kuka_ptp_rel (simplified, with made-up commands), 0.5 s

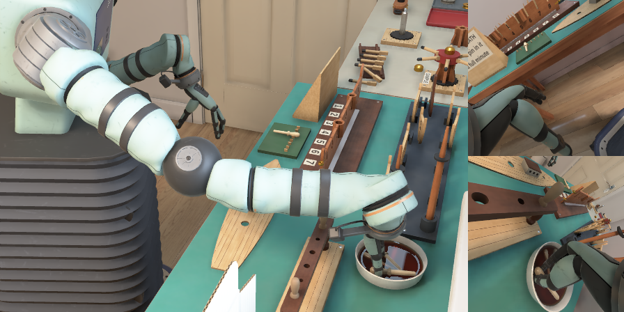R joints 62 45 -19 40 106 -100 -67, 630 -387 23, 15 -20 -97, 7 98 -19, 2, tips 13 28 105, 13 49 106, 6 37 57. L joints -7 12 -21 142 42 -115 60, 292 143 -19, -23 -14 -96, -97 9 22, 81, tips 13 10 103, 18 -89 104, 3 -90 105. Torso joints 176. Base. Camera 408 -1182 764, -2 84 -54, 100 1 -1

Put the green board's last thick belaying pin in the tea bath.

R: PTP_REL {A1 0.25, A2 -0.21, A3 -0.01, A4 -0.75, A5 -0.19, A6 0.20, A7 -0.54}
R: GRIP(0.0)
R: SET_thumb({thumb_x -0.5, thumb_y -5.4, thumb_z 0.5})
R: SET_index({index_x -1.0, index_y 6.5, index_z 0.9})
R: SET_middle({middle_x 0.1, middle_y -0.9, middle_z 2.3})
